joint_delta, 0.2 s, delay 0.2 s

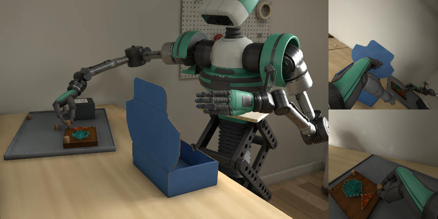R joints 56 81 -59 89 100 -32 28, 574 -411 59, 18 54 -82, 95 -32 0, 3, tips 15 33 124, 16 58 126, 6 45 63, -10 43 56, -22 41 51. L joints -13 22 15 143 80 -43 34, 406 124 211, 20 -97 -15, -96 -16 -22, 96, tips 15 12 123, 21 -106 124, 4 -106 125, -13 -107 122, -28 -104 102. Torso joints 231. Base. Camera 1221 654 430, -73 -63 -26, -66 75 1

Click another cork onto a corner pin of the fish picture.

R496497499496502505495497t501512497i502487496m500500500r500500500l500500500 B500500500
